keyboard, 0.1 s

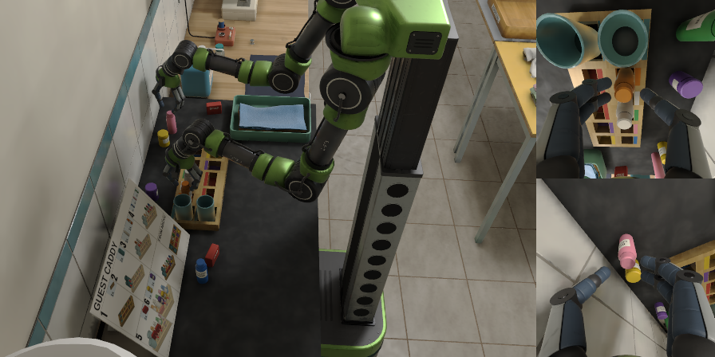R -334 1293 1516, -7 98 -16, 90 0 -44, 41, tips 0 -30 145, 12 29 147, -12 28 146. L -242 1312 1159, 3 100 -1, -98 3 17, 39, tips 0 29 145, 12 -27 147, -12 -28 146. Base. Camera 1416, 2 74 67, 100 -2 0

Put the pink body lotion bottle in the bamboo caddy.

R> x1 L> r7 s1
